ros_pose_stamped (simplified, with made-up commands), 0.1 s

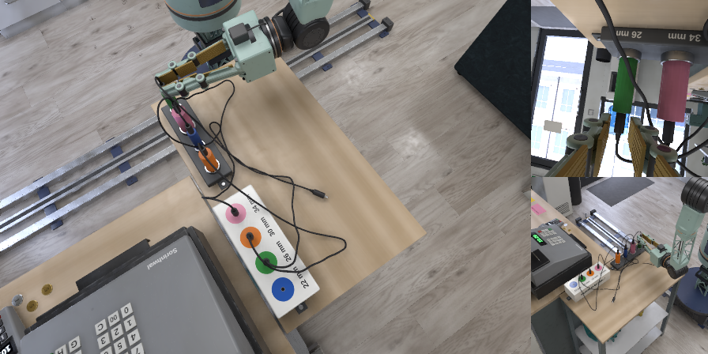R 534 -302 128, -20 -97 -13, 98 -20 0, 27. Camera 1031 -327 705, -30 14 -94, 54 84 -4
pose: {position: {x: 0.5341, y: -0.3017, z: 0.1283}, orientation: {x: 0.583, y: 0.474, z: -0.512, w: 0.416}}
gripper: {position: 0.0267}

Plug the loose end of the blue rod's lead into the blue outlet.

pose: {position: {x: 0.5409, y: -0.2787, z: 0.1313}, orientation: {x: 0.567, y: 0.495, z: -0.505, w: 0.423}}
